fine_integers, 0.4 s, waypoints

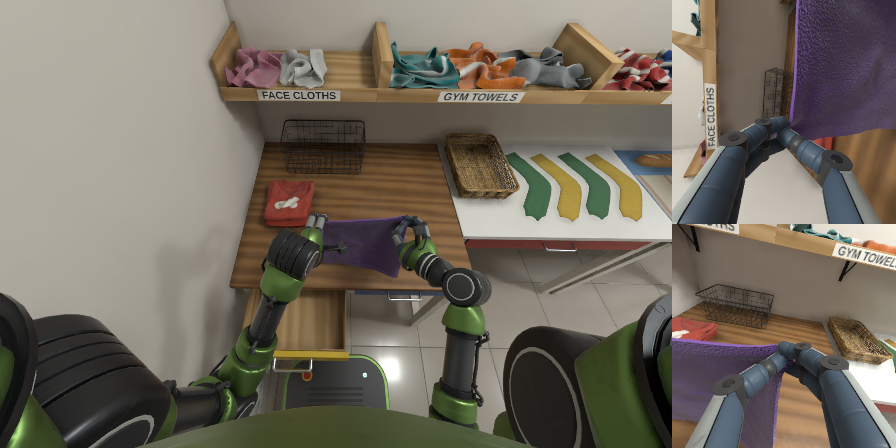R 475 -193 1062, 95 -2 -31, 7 -96 26, 0, tips 0 -4 145, 12 2 146, -12 5 147. L 479 40 1064, 90 -16 -41, -41 1 -91, 0, tips 0 1 144, 12 -5 148, -12 -4 145. Base. Head 0 57. Camera 101 0 1639, 54 0 -84, 0 -100 0
47488,-19300,106204,23933,3095,17295,0,0,-367,14463,1152,174,14594,-1151,485,14659,47850,4005,106368,-14573,16314,-11206,0,0,111,14403,1152,-489,14806,-1151,-352,14458,0,0,0,-3,9989

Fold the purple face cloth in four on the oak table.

47592,-19333,106321,22662,4734,17168,0,0,2487,12503,1151,-2108,13263,-1152,-1930,13313,47743,4083,106415,-14569,16315,-11204,0,0,-910,13816,1152,882,14140,-1152,253,14250,14,1,1,-3,9979
